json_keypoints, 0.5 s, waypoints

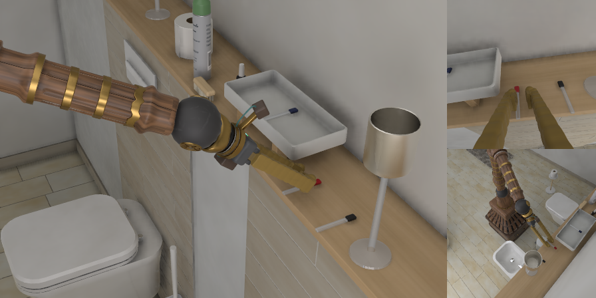R 874 -245 51, 76 2 -66, 2 -100 0, 20. Camera 218 -1172 934, 37 72 -59, 89 -45 1
{"arm": {"points": [783.6, -247.5, 129.2, 873.8, -225.3, 50.7, 874.7, -265.1, 50.5]}}

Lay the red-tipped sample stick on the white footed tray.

{"arm": {"points": [797.2, -233.4, 102.0, 888.4, -211.9, 24.4, 889.1, -251.7, 24.4]}}
